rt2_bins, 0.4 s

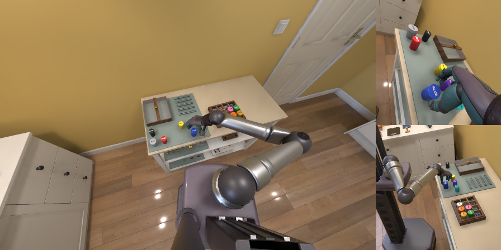R 417 131 79, 0 0 -100, 47 88 0, 54, tips 15 12 125, 24 81 125, 7 81 126, -10 40 66, -22 39 59. Base. Camera 10 156 812, 51 2 -86, 4 -100 0

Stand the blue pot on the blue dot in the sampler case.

0 128 127 116 128 128 128 153 128 131 128 128 124 128 128 123 128 128 128 128 128 128 128 128 128 128
